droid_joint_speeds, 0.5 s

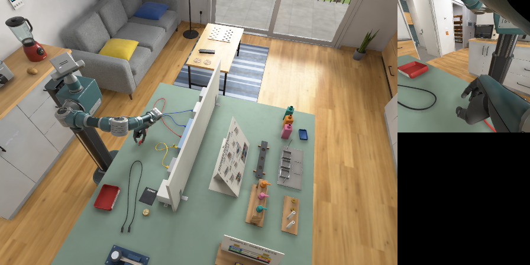R joints 92 0 -121 78 -60 112 69, 414 -41 930, 8 -61 -79, -95 -27 12, 11, tips 15 28 124, 15 65 125, 7 43 74, -10 40 66, -21 39 59. Torso joints 720. Base. Camera 1089 -829 2289, -17 57 -80, 96 28 -1

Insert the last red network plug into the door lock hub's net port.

[-0.29, -0.19, 0.26, -0.36, 0.08, 0.08, 0.36, 0.88, 0.000, 0.000, 0.000, 0.000, 0.000, 0.000, 0.000, 0.000, 0.000, 0.000, 0.000, 0.000, 0.000, 0.000, 0.000, -0.001, 0.000, 0.000, 0.000]
